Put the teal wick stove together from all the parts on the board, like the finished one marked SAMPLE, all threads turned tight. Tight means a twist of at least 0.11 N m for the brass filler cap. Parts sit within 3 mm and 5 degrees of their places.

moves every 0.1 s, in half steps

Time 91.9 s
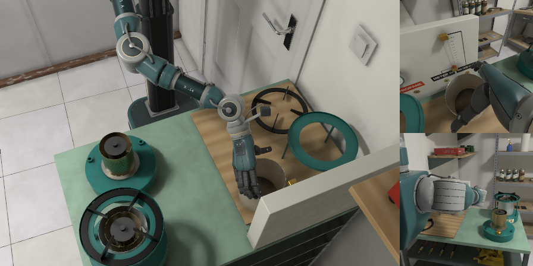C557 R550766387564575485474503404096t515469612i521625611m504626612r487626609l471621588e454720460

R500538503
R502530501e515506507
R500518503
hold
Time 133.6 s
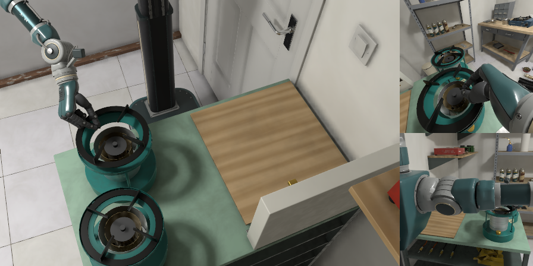C557 R428742410565570472462499408000t515540624i517552625m506545563r490543556l478542551e354683505

R504508501
R504514501497500500500
R504516501
R503510500
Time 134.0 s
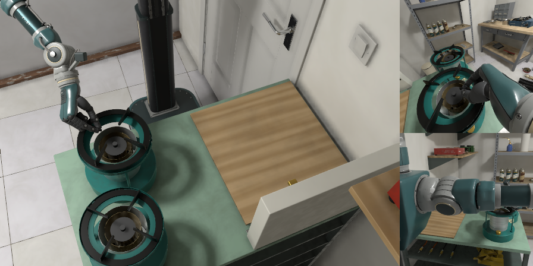C557 R428745410565570472462498408000t515540624i517552625m506545563r490543556l478542551e354685504

hold
Rt505529486
hold
hold
hold
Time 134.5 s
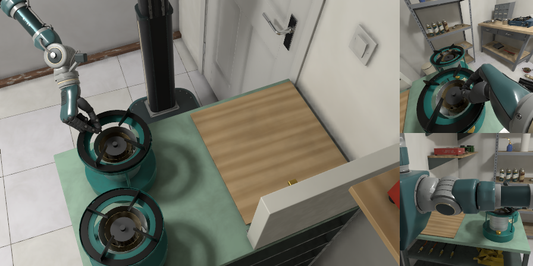C557 R428745409565570472462498408000t515540624i517552625m506545563r490543556l478542551e354686504

hold
R503498503
hold
R502496504
hold
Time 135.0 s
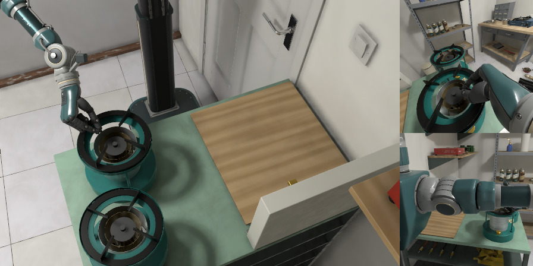C557 R428745409565570471462498408000t515540624i517552625m506545563r490543556l478542551e354686504

R502496504
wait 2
R502500504
R502504504
R502510504
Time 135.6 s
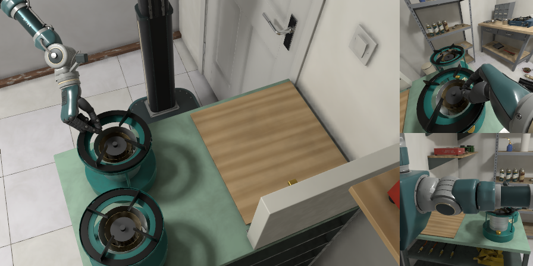C557 R428746410565571472462498408000t515540624i517552625m506545563r490543556l478542551e354686504

R500512503
R500512503
R502508504
hold
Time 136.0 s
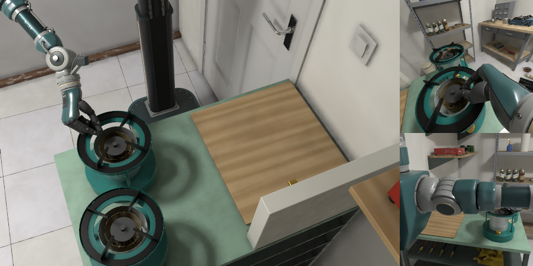C557 R428749410565570472462498407000t515540624i517552625m506545563r490543556l478542551e354687503

hold
R500498503
hold
R502500501t503515494i503485494
Rt499500500i500499500
Rt500499500i499501500
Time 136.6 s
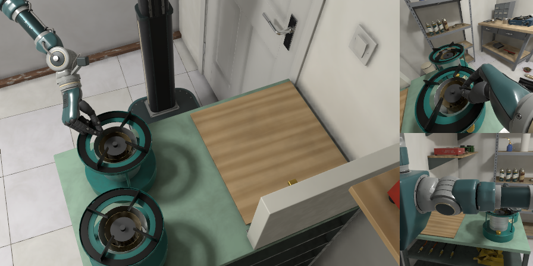C557 R428749410565571472462498407000t515538624i517554626m506545562r490543556l478542551e354687503

Rt499499500i499501500
Rt500499499i500502499
Rt500498499i500502499
Rt500491500i498510499m500499504r500498504l500498502
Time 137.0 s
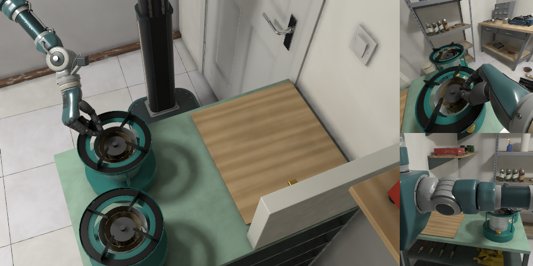C557 R428749410565570471462498408000t515536623i517556625m506545563r490543556l478542551e354688503

Rt500489500i498511500l501498503
Rt500493501m500499508r500498509l501498506
Rm500500505r500499509
R503490503t500496500i500505500m500501504r500500508l500499503
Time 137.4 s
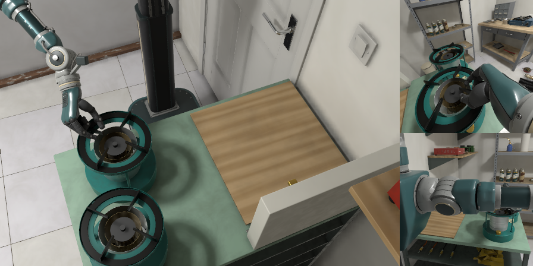C557 R428748410565570471462497408013t515527624i515567625m506544570r490540564l479539557e354687503

R503474503t500491500i500509500m500500502r500500507l500500502
R495448503t500486500i500514500m500500502r499500505l500500502
R481424510t500485500i500514500m500500502r500500499
R472412518t500490500m500500502r500500498
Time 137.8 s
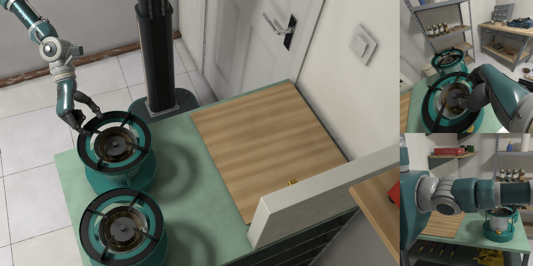C557 R426737411565570471462498408036t515512624i515582625m506544573r490540568l479539559e354681506

R468408520
R473418517500500500500r500500498
R480436512m500500501
R488462508r500500499
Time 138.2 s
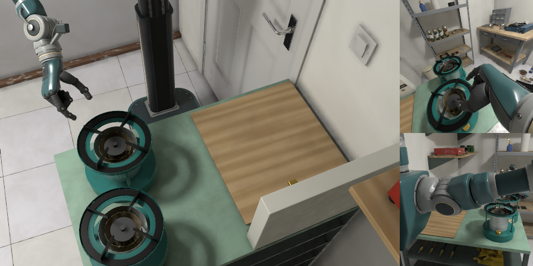C557 R421724413565570471462498408040t515509624i515584625m506544574r490540566l479539559e354666515

R495482503
hold
hold
hold
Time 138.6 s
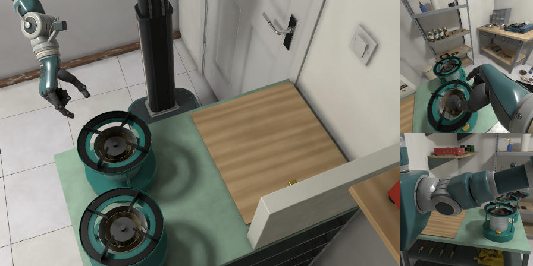C557 R420721413565570471462498408040t515509624i515584625m506544574r490540566l479539559e355663516

hold
hold
R502500504
hold
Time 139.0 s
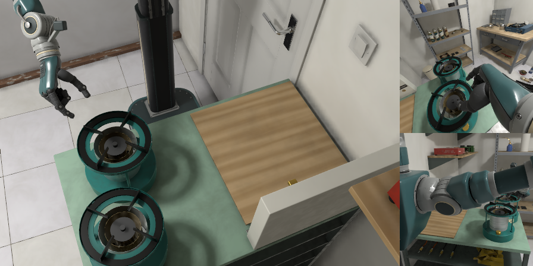C557 R420721413565570471462498408040t515509624i515584625m506544574r490540566l479539559e355663516

R502500504
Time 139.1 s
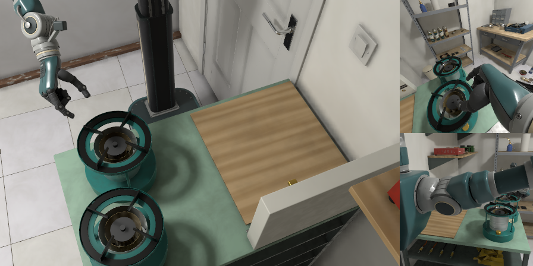C557 R420722413565570471462498408040t515509624i515584625m506544574r490540566l479539559e355663516

R502500504
hold
hold
hold
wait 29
done
